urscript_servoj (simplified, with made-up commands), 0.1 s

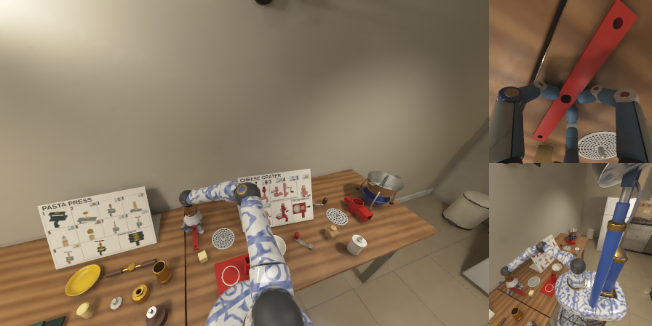R joints -154 -80 -119 78 -72 64 149, 609 68 2, 0 0 -100, -24 -97 0, 27, tips 0 -26 132, 15 12 130, -15 12 130. Torso joints 580. Base. Camera 17 106 822, 71 -42 -57, -51 -86 0
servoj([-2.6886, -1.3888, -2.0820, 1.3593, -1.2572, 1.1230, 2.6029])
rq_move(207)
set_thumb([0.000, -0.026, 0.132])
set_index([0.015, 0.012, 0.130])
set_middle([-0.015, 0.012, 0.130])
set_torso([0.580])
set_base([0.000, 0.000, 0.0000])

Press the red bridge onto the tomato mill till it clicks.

servoj([-2.6785, -1.3591, -2.0652, 1.3757, -1.2392, 1.1427, 2.6026])
rq_move(234)
set_thumb([0.000, -0.016, 0.128])
set_index([0.011, 0.005, 0.127])
set_middle([-0.012, 0.004, 0.128])
